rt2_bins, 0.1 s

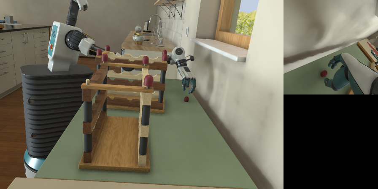R 590 -640 70, 0 1 -100, 2 -100 -1, 38, tips 15 20 124, 24 74 125, 6 74 125, -10 40 66, -21 39 59. Base. Camera -316 -1596 455, 50 81 -32, 86 -51 7

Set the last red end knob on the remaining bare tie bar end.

0 127 127 127 128 128 127 155 128 128 128 128 128 128 128 128 128 128 128 128 128 128 128 128 128 128
